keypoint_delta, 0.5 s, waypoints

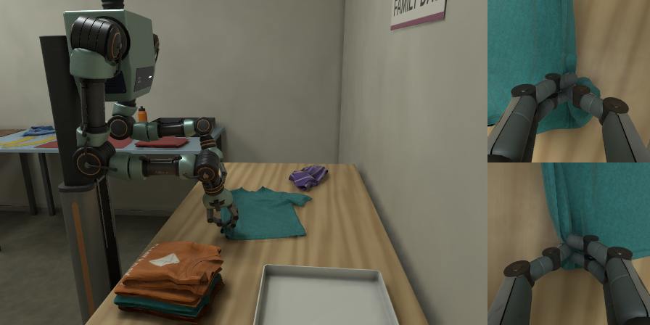R -72 526 1108, 17 93 33, 98 -18 0, 0, tips 0 -6 142, 12 6 144, -12 8 145. L -115 490 1383, 20 92 -35, -98 21 -3, 0, tips 0 0 141, 12 2 142, -12 -2 144. Base. Camera 565, -1 28 96, 100 3 0

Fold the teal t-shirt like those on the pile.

R513494502498501498498502497t500517491i500487494m500484493 L559489498499502504499502505t500486491i500509496m500511494 B500500500
